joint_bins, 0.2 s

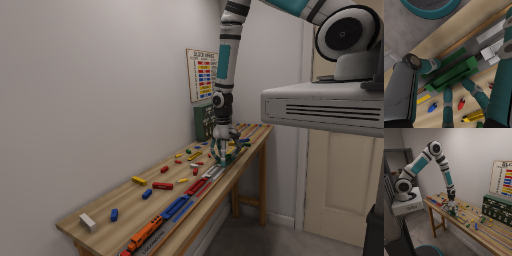R joints -5 43 124 -3 13 -13, 458 34 31, 0 -1 -100, 94 35 -1, 54, tips 0 -34 147, 112 -36 130, 21 29 147, -21 28 147, -112 -36 130. Torso joints 822. Base. Camera -109 619 370, 78 -57 -24, -60 -79 -9

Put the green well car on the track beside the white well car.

128 128 128 128 128 128 60 128 130 128 128 128 128 127 127 128 129 127 128 128 128 128 128 128 128 128
